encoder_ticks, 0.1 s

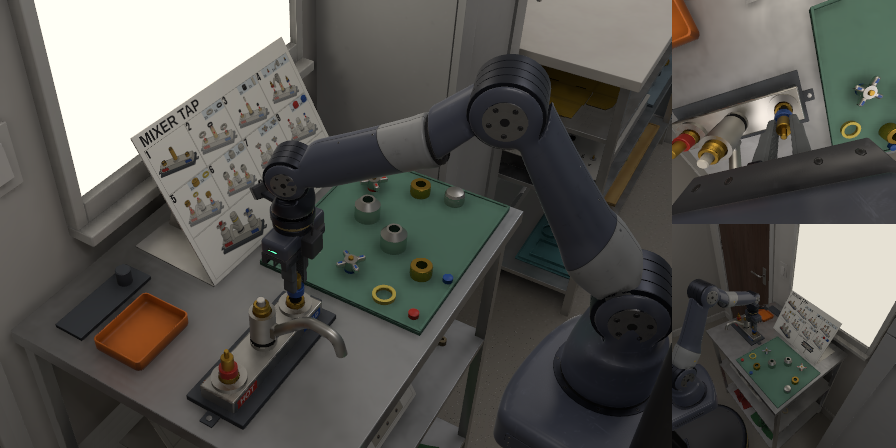R joints -25 41 73 0 65 17, 524 214 952, 0 0 -100, 14 -99 0, 19. Torso joints 496. Base. Camera -145 928 1917, 48 -59 -65, -77 -64 1
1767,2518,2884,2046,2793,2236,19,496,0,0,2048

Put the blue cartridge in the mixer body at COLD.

1766,2522,2883,2047,2789,2236,0,496,0,0,2048
